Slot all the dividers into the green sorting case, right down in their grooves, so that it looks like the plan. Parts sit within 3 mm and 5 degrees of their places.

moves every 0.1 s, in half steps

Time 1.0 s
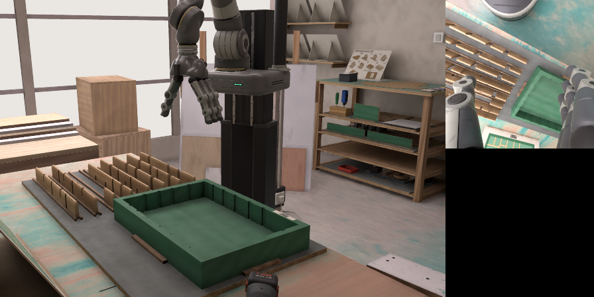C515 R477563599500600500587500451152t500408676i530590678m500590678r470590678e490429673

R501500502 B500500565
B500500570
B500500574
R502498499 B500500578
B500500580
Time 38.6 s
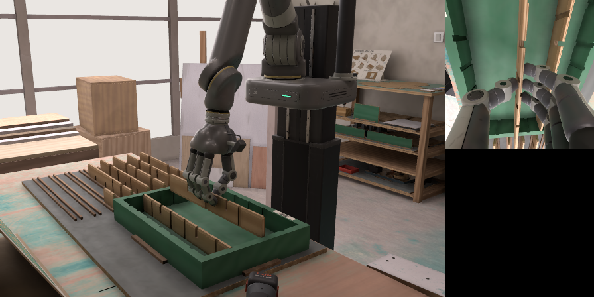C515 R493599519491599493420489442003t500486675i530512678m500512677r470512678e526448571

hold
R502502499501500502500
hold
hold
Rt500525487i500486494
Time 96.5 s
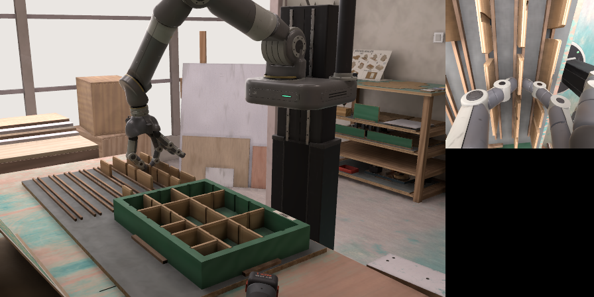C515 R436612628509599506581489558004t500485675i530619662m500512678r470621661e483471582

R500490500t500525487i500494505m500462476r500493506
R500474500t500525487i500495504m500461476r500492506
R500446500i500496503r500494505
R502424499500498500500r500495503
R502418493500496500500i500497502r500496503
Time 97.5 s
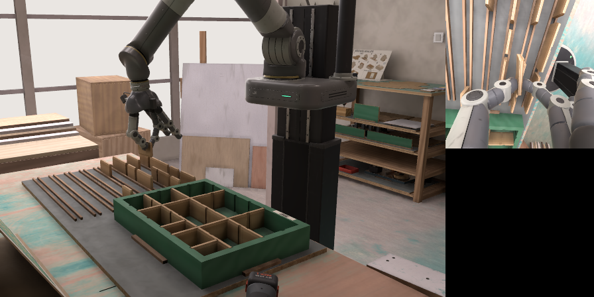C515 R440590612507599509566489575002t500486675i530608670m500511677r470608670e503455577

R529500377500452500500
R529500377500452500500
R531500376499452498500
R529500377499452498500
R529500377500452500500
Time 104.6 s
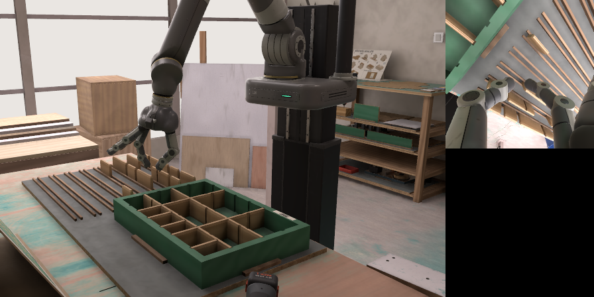C515 R448596582482598502404482521017t500479676i530624658m500519678r470625657e506441591

R473500616500466497500e448486587
R474500621500466497500e451490590
R472500619502466496500e458494590
R473500616502464496500e463498583
R473500613500466497500e469502579
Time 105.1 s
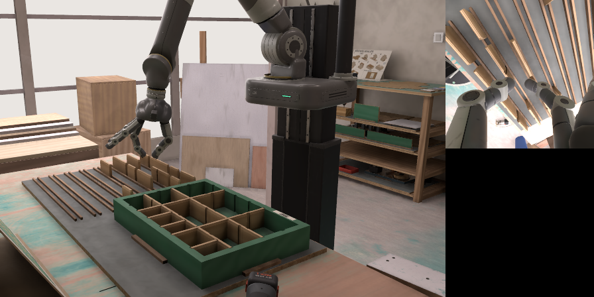C515 R440596614485599498402485488017t500479676i530624658m500519678r470625657e493439615

R473500613500466497500e471504585
R473500616500464497500e473508591
R471498620500464497500e478510590
R471500623502464499500e481514590
R474504615503466498500e482518579
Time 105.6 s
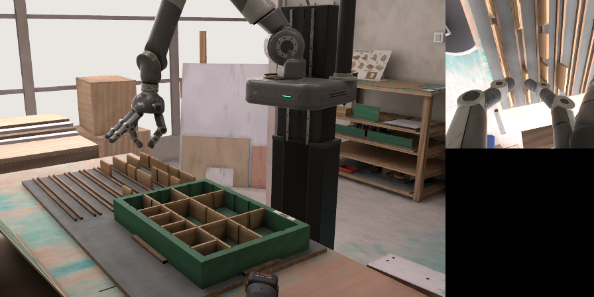C515 R432596647489599494412488455017t500479676i530624658m500519678r470625657e486441639

R479508594502472499500
R484514562502482499500
R493518530502492499500
R497522510
R500522500501500502500
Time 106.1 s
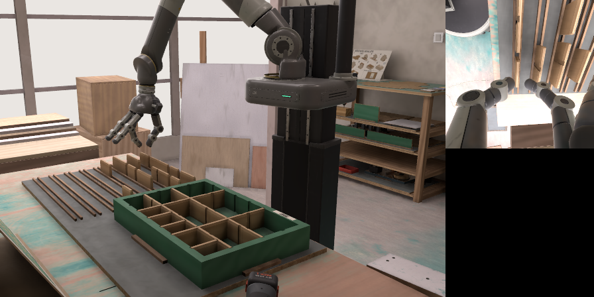C515 R428600662492599493419490442017t500479676i530624658m500519678r470625657e482447650

R500516500
R500508500
hold
hold
hold
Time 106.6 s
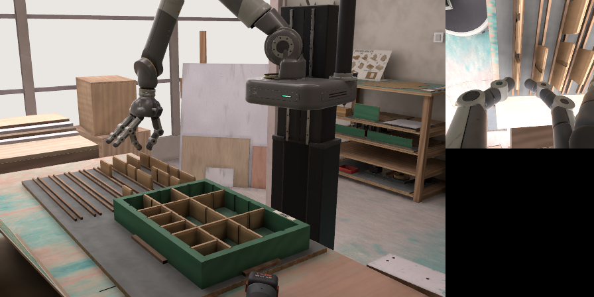C515 R428603662491599494419489442017t500479676i530624658m500519678r470625657e480448651

R500508500
R500518500
R500526500
R500530500m500499500
R500528500t500503499i500499500m500494498r500499501
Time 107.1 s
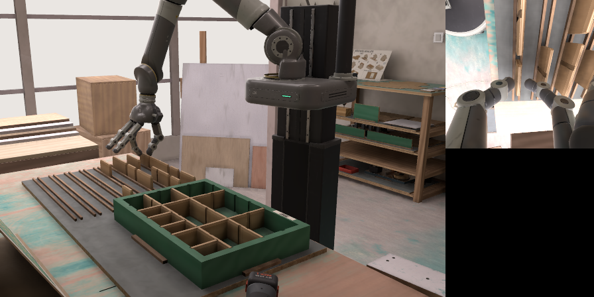C515 R428609662491599494419489442016t500479676i530624658m500519678r470625657e478452652

R500522500t500503500i500501499m500496500r500500499
R502516499t500504500m500495500
R500510500t500504501m500497501r500500499
R501506502t500504500m500495500
Rt500505500m500495500
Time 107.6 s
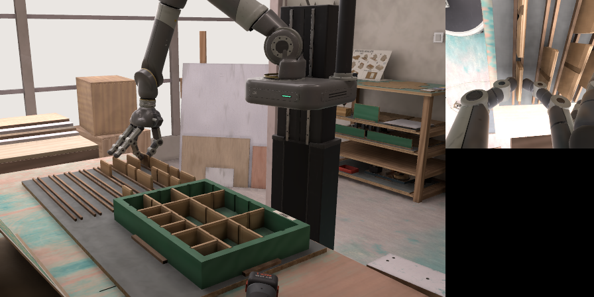C515 R428612662491599494419489442006t500484676i530623659m500513679r470619662e475454653

Rt500506497i500501499m500489495r500504496
Rt500516492i500497502m500474486r500501499
R500498500t500525487i500494505m500462476r500498502
R500488500t500526486i500492507m500461475r500495504
R500474500i500494505r500494504
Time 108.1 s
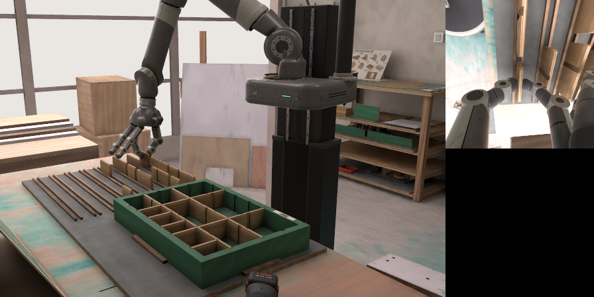C515 R428610662491599494419489442002t500486675i530614666m500511677r470615665e476454653

R500448500i500495504r500494504
R500424497i500495503r500494504
R501416492500502500500r500492505
R504426479499508498500i500498501
R505452451499518498500i500494503r500495503
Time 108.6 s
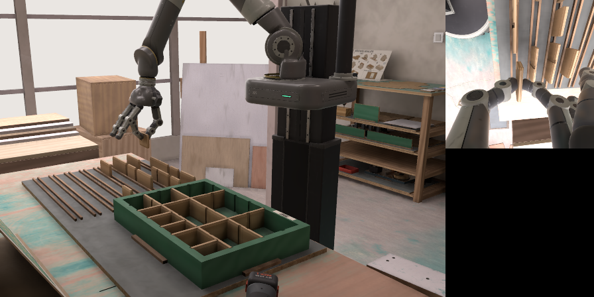C515 R429591659490599494417488446002t500486675i530608670m500511677r470604672e487441647

R509478420500526500500i500493504r500496502
R513494395500534500500
R516498385502538499500i500494503r500497501
R516500385502540499500r500497501
R515500388500538500500r500496502
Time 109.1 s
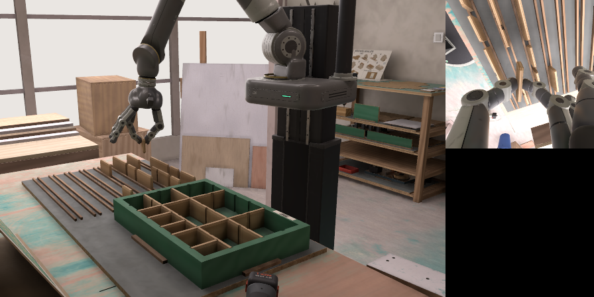C515 R433590630489599498403489477002t500486675i530599675m500511677r470599674e492438625

R516500389500536500500i500496501m500461475r500495502
R515500388500538500500e524502426
R513500385500538500500e524502439
R514500386498538501500e524506442
R516500385498538501500e526510438
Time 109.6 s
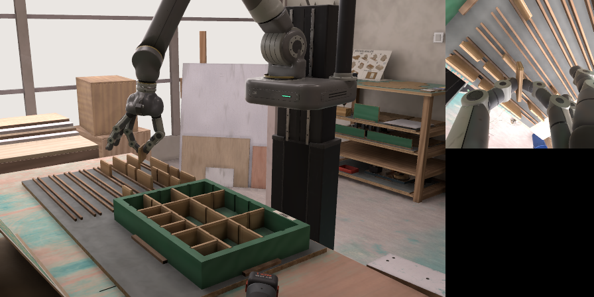C515 R438590599488599501402488513002t500486675i530595676m500511677r470595676e499438605

R516500385500538500500e530516427
R516500385500540500500e536522415
R515500381500542500500e543528412
R517500377500542500500e545534413
R515500375501542502500e547538416
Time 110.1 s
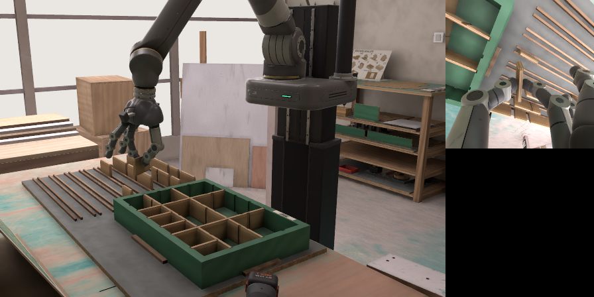C515 R442590566490599506414488550002t500486675i530595676m500511677r470595676e510445582

R515500375500542503500e545544420
R515502375498542501500e543548427
R516502379500540500500e536552435
R514504399500532500500
R510508424498526501500
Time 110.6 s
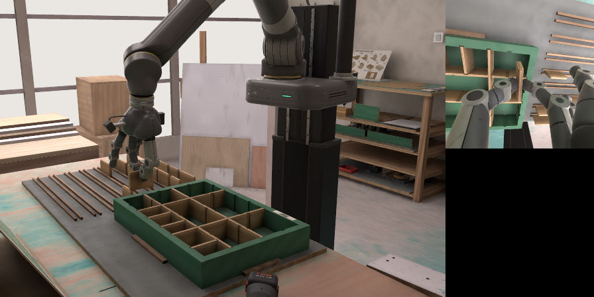C515 R447591535492599510438487577002t500486675i530595676m500511677r470595676e521459563

R504512456498516501500
R499516483
R499520496
R500520500
hold
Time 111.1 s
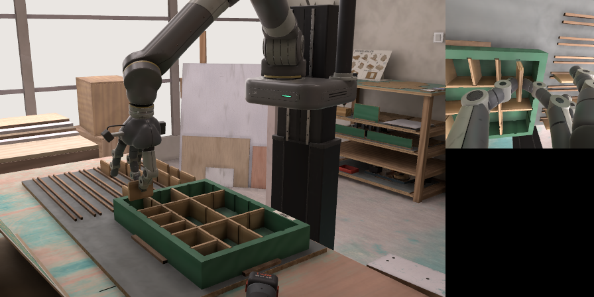C515 R448595531493599510441487580002t500486675i530595676m500511677r470595676e521464559

R498502501
R500500503500502500500
hold
hold
hold
R500502500
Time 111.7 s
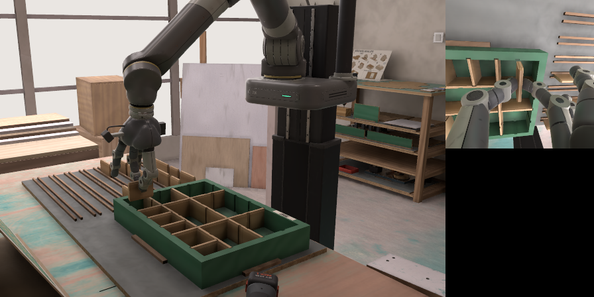C515 R448595531493599510442487581002t500486675i530595676m500511677r470595676e521464559

R500504500499502498500
R500508500
R500510500
R500510500
R500510500
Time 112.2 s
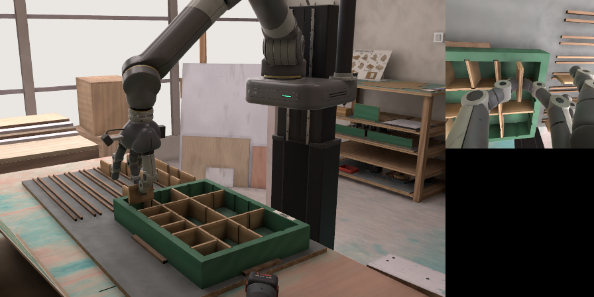C515 R448598531493599510443488581002t500486675i530595676m500511677r470595676e520466559

R501512502
R500512500
R500510500
R500506500
hold
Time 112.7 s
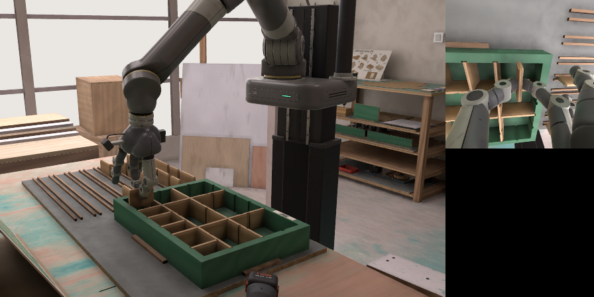C515 R448600531494599510443488581002t500486675i530595676m500511677r470595676e519467558

hold
R500504500498500501500
R500510500
R501516502498500501500
R500520500
R500524500497500500500
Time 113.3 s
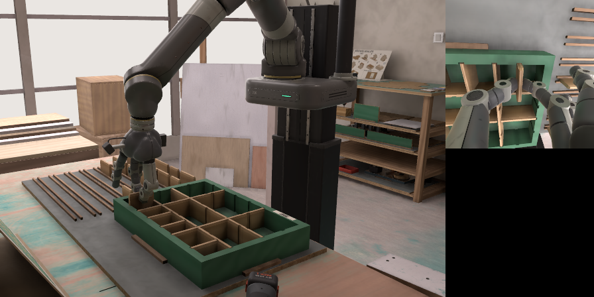C515 R448604531493599509443489581002t500486675i530595676m500511677r470595676e518469558

R500526500496500498500
R500524503496500498500
R498522501496500498500t500519491m500469483
R500518500t500507497m500489495
R500512500t500499500m500501500
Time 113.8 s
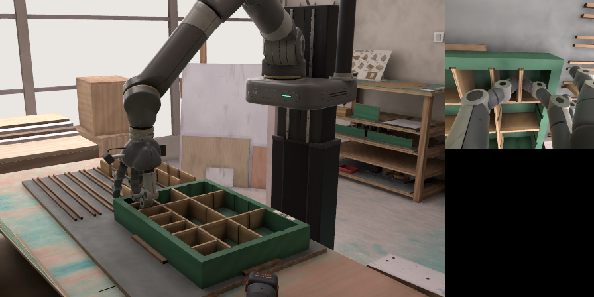C515 R448610531495600506443492581003t500485675i530595676m500511678r470595676e515472558

Rt500498500m500502500
Rt500497500m500502500
hold
R500502500t500498500i500502499m500502500r500502499
R500500500t500495500i500504498m500504500r500504498
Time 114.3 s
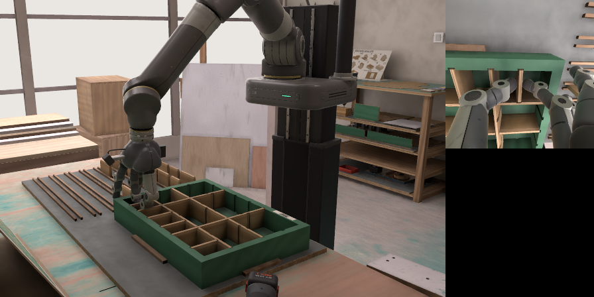C515 R448611531495600506443492582008t500483675i530595675m500515678r470595676e514472558

R500490500t500494501i500516492m500504500r500515492
R500474500t500492501i500520489m500503500r500520488
R502450503500496500500t500495501i500516490m500502500r500519488
R505432514500492500500t500499500i500514490r500515489
R512444536500478500500t500502500i500510492r500510493
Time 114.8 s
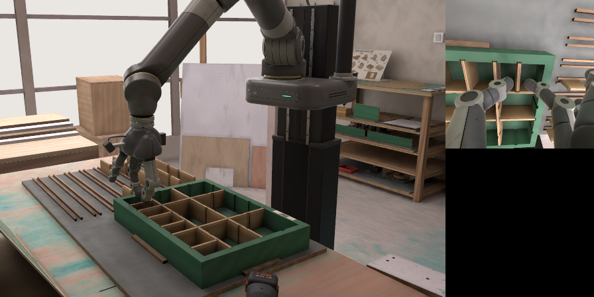C515 R448601532494600505440492580019t500477675i530617663m500519678r470618663e517464561

R522468559503462500500i500507494r500507495
R531486580503450500500
R535494592502440499500i500504497r500501499
R537498598502436499500i500503497r500501499
R535500599503438500500i500504497
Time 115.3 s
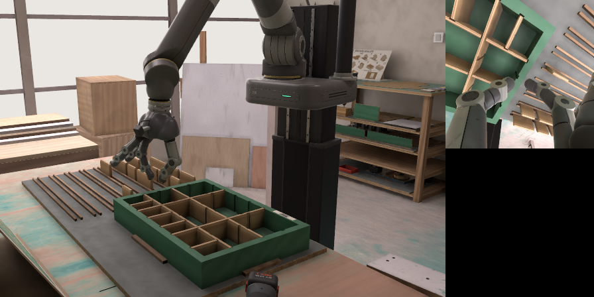C515 R456596554491600502409491541017t500479675i530623658m500519678r470623659e515447576

R537500598503438500500
R538500597500438500500
R536500601500436500500
R535500599502436499500
R534500595502440499500
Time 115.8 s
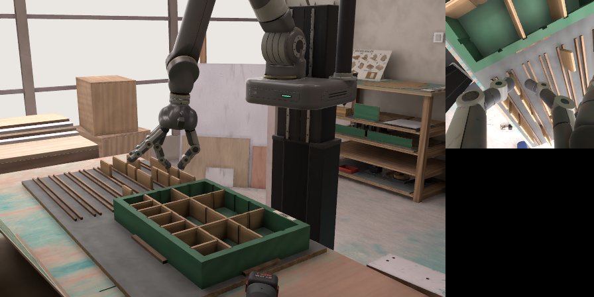C515 R465596581490599497402490481017t500479675i530624658m500519678r470623658e507436599

R533502590500442500500e478480580
R531506580500450500500e478488570
R524510565500460500500
R515516539500476500500
R505522516500490500500
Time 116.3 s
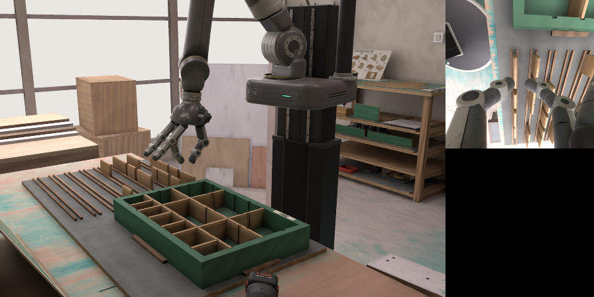C515 R472598600491599493419488443017t500479675i530624658m500519678r470623658e500434616

R501524504
R500522500502500499500
R500512500
R500504500
hold
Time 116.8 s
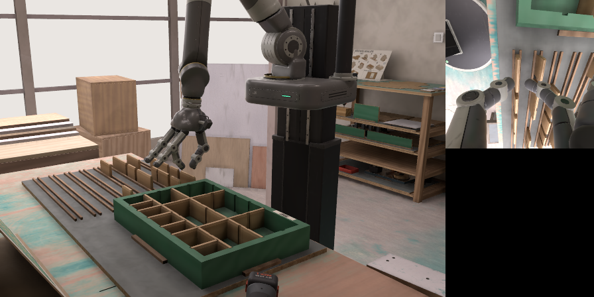C515 R472603601491599494419489442017t500479675i530624658m500519678r470623658e496437615

hold
R501510502
R501518502
R500526500
R498530501t500502500m500498500
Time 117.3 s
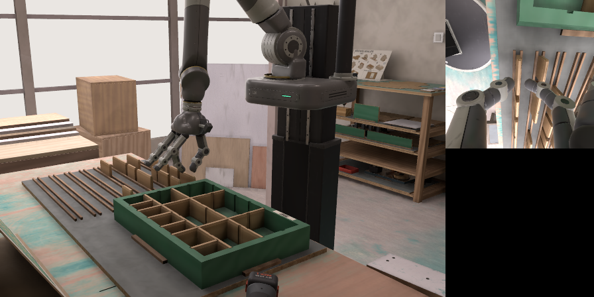C515 R473606601492599494419489442017t500479675i530624658m500519678r470623658e492440614

R498528501t500504499i500499500m500492498r500500499
R500524500t500502500i500501499m500497500r500502498
R500516500t500503501m500496501r500502498
R500510500t500503501m500498501
Rt500504500m500496500
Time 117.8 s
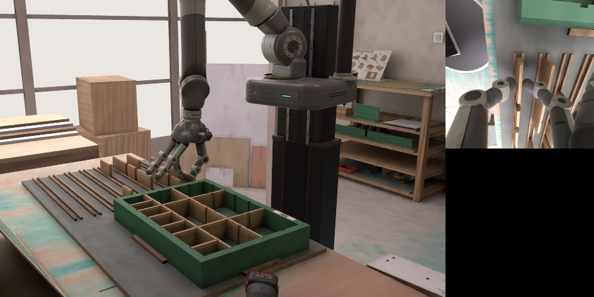C515 R472612601491599494419489442009t500482676i530622659m500514678r470621660e487445613

Rt500505500m500495500
Rt500505498m500492497
Rt500514493i500498501m500477488r500499500
R500498500t500523488i500495505m500464478r500496503
R500490500t500526486i500492507m500461475r500493505
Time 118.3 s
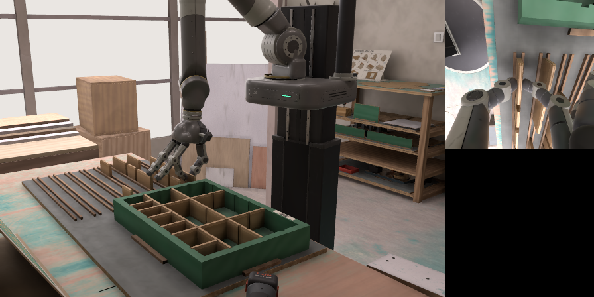C515 R472612601491599494419489442003t500485675i530619662m500511677r470617664e487445613

R500474500i500492506r500494504
R501448502i500492506m500461476r500497502
R502424499i500493505r500499500
R502418493500502500500i500495503
R505426481500508500500
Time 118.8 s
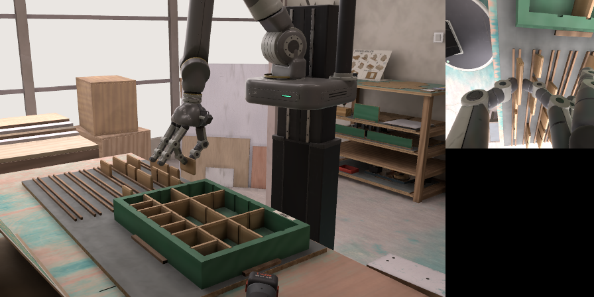C515 R473597600491599493419489443002t500486675i530608670m500511677r470604673e502433617

R509452453500518500500i500498501r500504497
R517478429502526499500i500496502e545492450
R520494414502532499500i500495503e534502439
R521500409500536500500e533508435
R524500406500538500500i500495502e532512436
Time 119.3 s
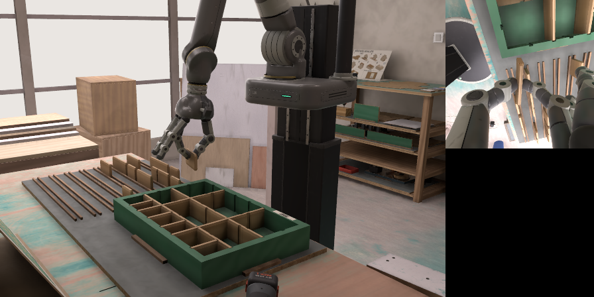C515 R477590582490599496407489465002t500486675i530603673m500511677r470602674e516430605

R525500398500540500500e531514439
R528500391498542501500e531516439
R528500385498544501500i500496502e538520434
R529500383498546501500e542526430
R529500380498548501500e545532430
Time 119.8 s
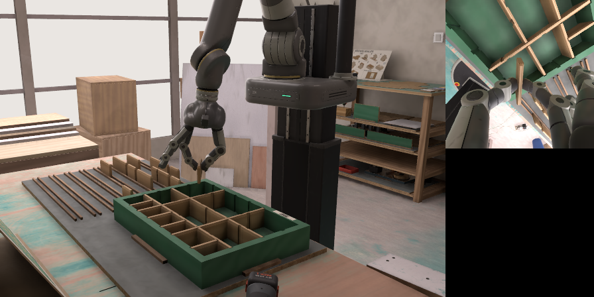C515 R485590552489599501401489506002t500486675i530597676m500511677r470602674e526435587

R531500379498548501500e546536432
R529500380500548500500e545542433
R529500380500548500500e540546434
R529500380498546501500e537550437
R529500380498546501500e535556441
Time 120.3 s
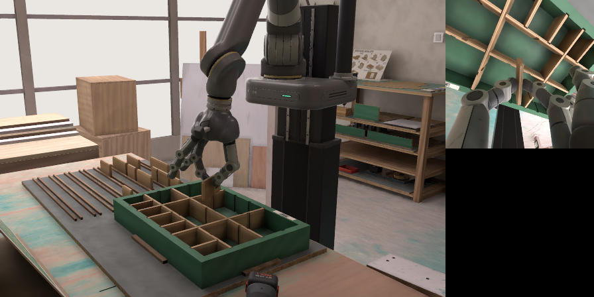C515 R494590519490599506414488550002t500486675i530595676m500511677r470602674e538447568

R529500383498546501500e531564441
R527500387498544501500e526566445
R524504403498536501500e516562452
R517508427498528501500
R508514458497516500500
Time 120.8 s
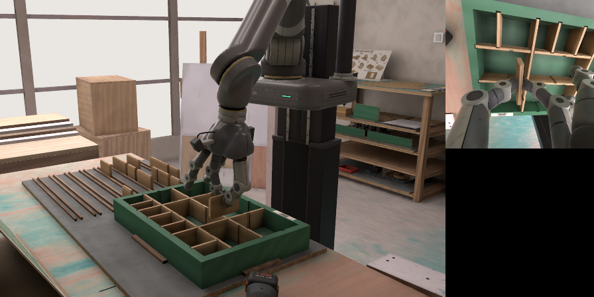C515 R502591491492599510439487578002t500486675i530595676m500511677r470602674e545464554

R504518482497506500500
R499518496
R500518500
R498512501500500500500
hold
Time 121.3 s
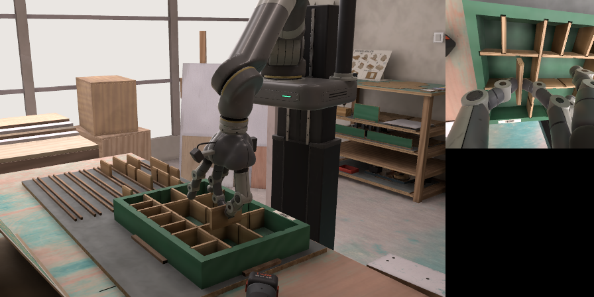C515 R502596488492599510441487580002t500486675i530595676m500511677r470602674e544468552

hold
hold
R500500500499502498500
R500502500
R498504501497500500500
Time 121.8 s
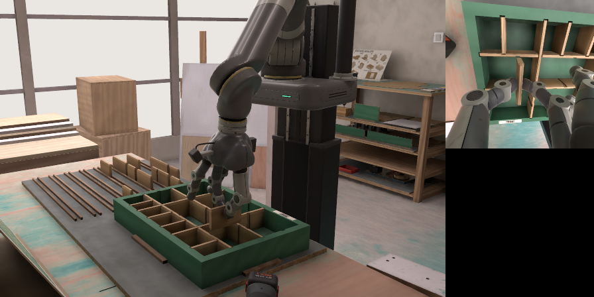C515 R502596488493599509442488581002t500486675i530595676m500511677r470602674e544468552

R498508501
R500508500
R500510500
R500510500
R500510500
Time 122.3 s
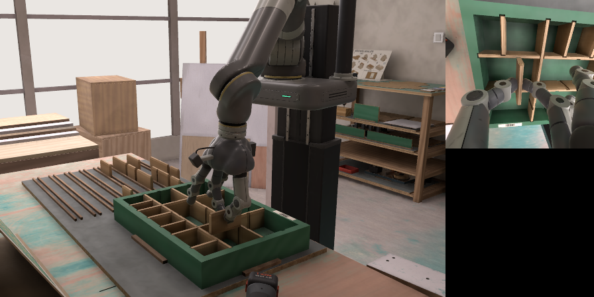C515 R502599488493599509442489581002t500486675i530595676m500511677r470602674e544469552

R500510500
R500510500
hold
hold
hold
R500504500
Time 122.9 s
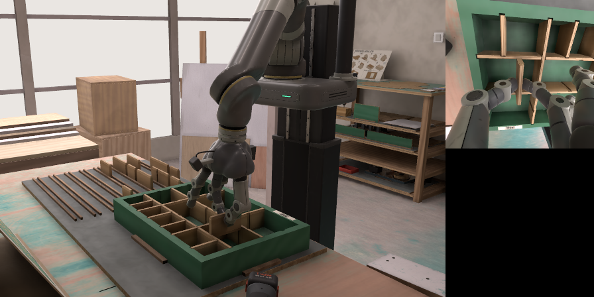C515 R502600488493599509442489581002t500486675i530595676m500511677r470602674e543470551

R500510500
R501516502
R501522502503500500500
R500526500508500504500
R500526497510500507500
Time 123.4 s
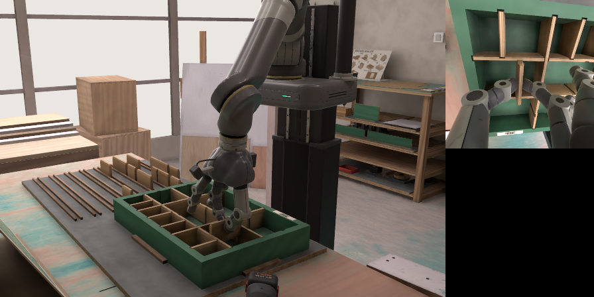C515 R502605488492599511442486580002t500486675i530595676m500511677r470602674e544475549

R502526499510500510500
R502524499509500508500t500519491i500499500m500469483r500505497
R500518500506500505500t500506498i500499500m500489496r500502499
R500514500t500499500i500501500m500501500r500501500
Rt500497500i500501500m500501499
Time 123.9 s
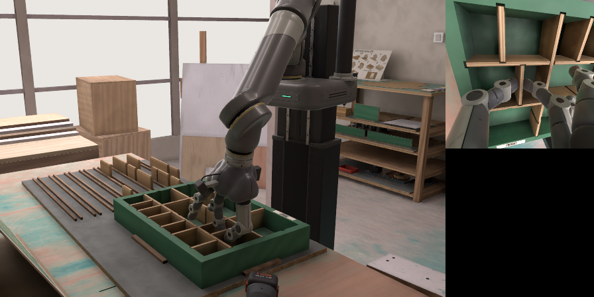C515 R502610488486597518443478579004t500486675i530595676m500513678r470603673e547483545

Rt500496500m500502499
Rt500495500m500502499r500498501
Rt500496500i500505497m500504500r500503499
R500498500t500498500i500507497r500504498
R498488501t500499501i500516491r500513491
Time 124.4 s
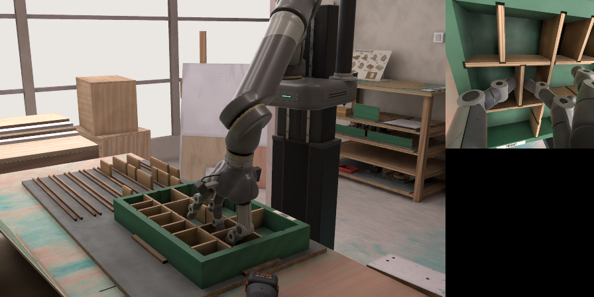C515 R502611488486597518443477579014t500480675i530599674m500517677r470605672e547483545

R498474501t500499501i500516490m500502501r500513491
R496448505500502500500i500518487r500509493
R491432514500504500500r500510492
R473442538499512498500i500509492r500509492
R456466564500520497500i500505496
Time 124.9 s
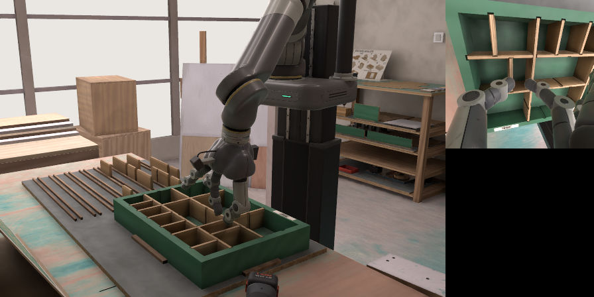C515 R500598492487598518447478582017t500479676i530621660m500519678r470620661e547472550

R438486587500526497500
R429496602499530498500i500502499r500502498
R424500608499532498500
R426500607499534498500
R426498607498534501500i500501499
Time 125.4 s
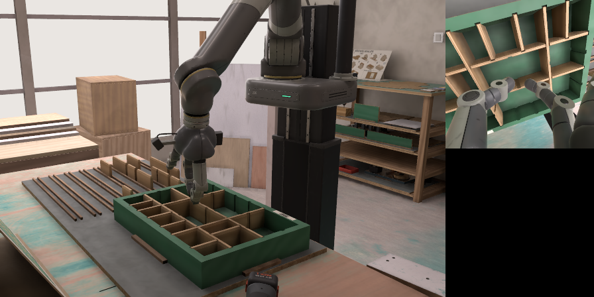C515 R480596519494598519472480594017t500479676i530623658m500519678r470624657e537462557

R427498609498532501500i500502498
R425498610499532498500
R424500608499532498500
R424500608498534501500e439488532
R427500609498534501500i500503497
